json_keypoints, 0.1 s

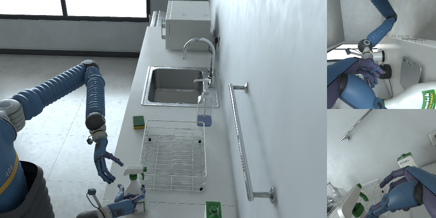R 591 -14 235, 13 97 -20, 99 -13 2, 51, tips 15 -5 142, 15 88 142, 6 34 81, -9 32 71. L 510 95 212, 64 -25 -73, 22 96 -15, 106, tips 15 19 141, 23 -102 143, 6 -102 142, -10 -103 137. Camera 782 -985 1309, -5 82 -58, 100 6 0
{"right": {"points": [575.7, -130.1, 259.3, 556.3, -9.1, 233.8, 626.4, -18.2, 235.6], "thumb": [14.9, -4.7, 141.8], "index": [15.4, 88.0, 141.9], "middle": [6.3, 34.1, 80.6], "ring": [-8.6, 31.6, 70.7]}, "left": {"points": [433.5, 125.2, 298.9, 524.0, 155.4, 202.6, 496.6, 34.0, 221.1], "thumb": [15.1, 18.9, 141.0], "index": [22.7, -101.9, 142.5], "middle": [5.9, -102.0, 142.1], "ring": [-10.5, -103.1, 137.4]}}

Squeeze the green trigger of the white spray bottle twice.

{"right": {"points": [575.1, -128.2, 255.4, 555.5, -7.3, 229.8, 625.8, -16.3, 231.5], "thumb": [15.0, -5.0, 141.7], "index": [14.8, 88.0, 142.0], "middle": [6.8, 34.1, 80.5], "ring": [-8.6, 31.6, 71.1]}, "left": {"points": [424.4, 111.9, 263.6, 518.9, 143.0, 171.5, 480.9, 22.8, 178.5], "thumb": [15.2, 19.1, 140.9], "index": [22.7, -102.1, 142.5], "middle": [6.0, -101.7, 142.1], "ring": [-10.5, -102.9, 137.4]}}
